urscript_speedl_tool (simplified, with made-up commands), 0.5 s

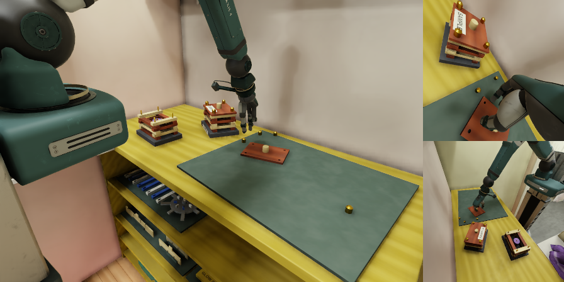R 124 334 825, 0 97 -23, 52 20 83, 23, tips 15 21 125, 15 73 126, 6 44 74. Base. Camera 424, 0 42 91, 100 1 0

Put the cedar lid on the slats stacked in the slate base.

speedl(in_tool([-0.164, 0.080, 0.042, 0.26, 0.31, 0.53]), a=5)
rq_move(194)
set_thumb([0.000, 0.000, 0.000])
set_index([0.000, 0.000, 0.000])
set_middle([0.000, 0.000, 0.000])
set_base([0.000, 0.000, 0.000])
